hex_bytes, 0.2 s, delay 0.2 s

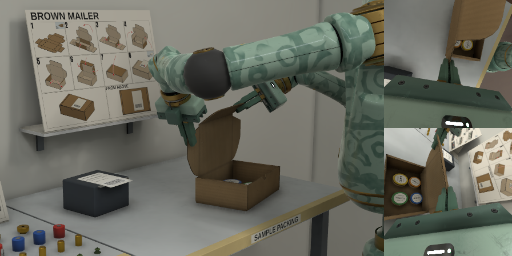R 128 257 1649, -83 44 -35, -54 -78 30, 3. L -2 313 1477, 24 89 38, 86 -2 -51, 2. Base. Camera 1280, 0 19 98, 100 -1 0

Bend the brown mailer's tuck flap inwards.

7F679A8065FC7FA5E0F8B800800800800800800F91800800800
